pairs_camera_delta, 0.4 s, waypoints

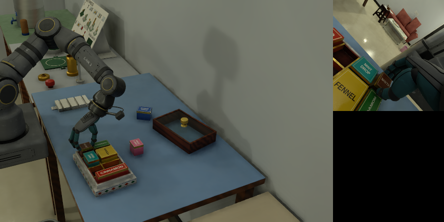R -264 111 1196, -6 86 50, -87 20 -45, 31, tips 13 16 104, 20 60 105, 5 60 105. Base. Camera 771, 3 -87 -50

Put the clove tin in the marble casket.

position x=+0 y=+1 z=+1 rotation rx=-0.1 ry=-0.2 rz=+0.2 grip=+5 thumb thumb_x=+0 thumb_y=-3 thumb_z=+0 index index_x=+0 index_y=+3 index_z=+0 middle middle_x=+0 middle_y=+3 middle_z=+0 | base forward=+0 left=+0 turn_left=+0.0
